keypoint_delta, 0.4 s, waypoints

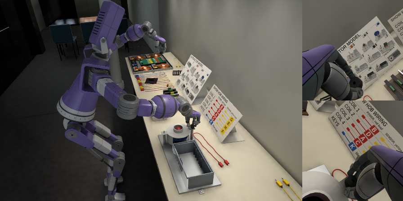R 190 768 1025, 0 100 -1, 77 1 64, 25, tips 15 31 124, 24 70 125, 7 71 125, -10 40 66. L 50 515 1675, 1 100 0, -100 1 -3, 12, tips 18 -27 124, 15 -63 125, 7 -45 63, -10 -43 56. Base. Camera 883, -3 49 87, 100 6 0

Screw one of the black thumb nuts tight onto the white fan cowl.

R500500500515499512485499487t502521493i498488497m499490497r500500497 L500500500511499500488499500t500483495i503515495m500500500r500500500 B500500500
